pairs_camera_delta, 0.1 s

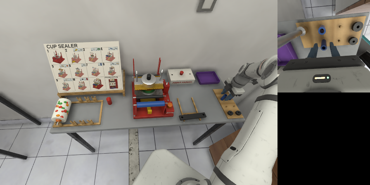R 568 22 837, 0 59 81, 6 81 -59, 40. Base. Head 36 53. Camera 736, 0 -60 -80

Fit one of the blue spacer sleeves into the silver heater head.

position x=+0 y=+0 z=+0 grip=-32 | base forward=+0 left=+0 turn_left=+0.0
